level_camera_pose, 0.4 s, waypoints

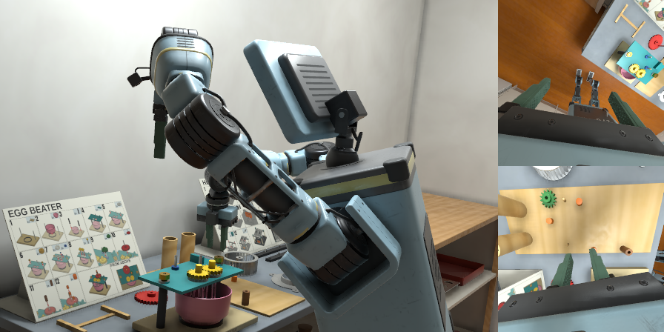R -43 574 2045, 6 99 13, 92 0 -39, 32. L -140 212 1436, 0 100 0, 26 0 97, 110. Base. Camera 1544, 1 16 99, 100 -9 0
R489644761506599513592500461032 L465553609500600500526500597110 B500500500

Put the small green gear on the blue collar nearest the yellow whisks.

R488653783505600505573500432032
